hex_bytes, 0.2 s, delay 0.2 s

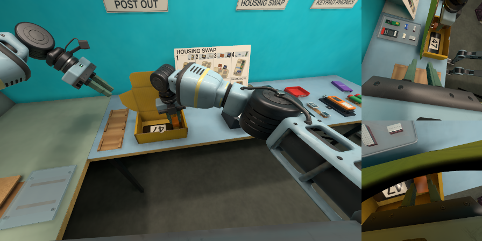R -27 403 381, 14 99 2, 98 -14 16, 29. L -282 266 406, 58 81 9, 16 0 -99, 26. Base. Head -3 47. Camera 1262, 0 73 68, 100 0 0

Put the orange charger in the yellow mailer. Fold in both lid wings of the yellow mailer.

7FE7F7876800800800FFF800800800800800800C3C800800800800800
